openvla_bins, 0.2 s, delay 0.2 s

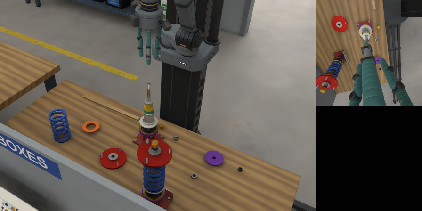R -37 -196 1269, -3 76 64, 0 -64 76, 54. Base. Camera 1159, 2 -76 -65

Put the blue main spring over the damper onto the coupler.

99 141 141 127 129 127 195 128 128 128
